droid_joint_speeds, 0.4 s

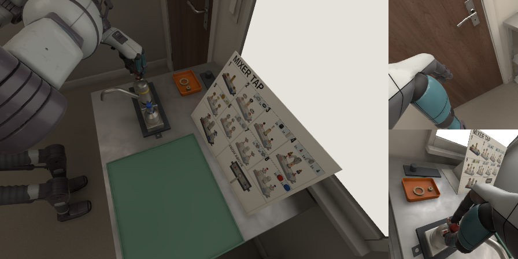R joints 150 22 -105 105 82 -102 130, 729 -9 123, 1 1 -100, 63 -78 0, 10, tips 22 36 153, 24 77 155, 9 55 79. L joints 90 67 -19 108 69 -96 24, 706 475 204, 0 0 -100, -100 0 0, 119, tips 22 14 152, 30 -130 154, 6 -130 154. Torso joints 285. Base. Camera 691 -611 618, 23 47 -85, 91 -41 2

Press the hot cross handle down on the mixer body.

[0.06, 0.01, 0.07, -0.03, 0.06, -0.06, -0.06, 0.89, 0.001, -0.012, 0.001, -0.001, 0.013, 0.001, 0.000, 0.000, 0.000, 0.00, 0.00, 0.00, 0.00, 0.00, 0.00, 0.00, 0.00, 0.000, 0.000, 0.000, 0.000, 0.000, 0.000, 0.000, 0.000, 0.000, 0.000, 0.000, 0.000, 0.000]
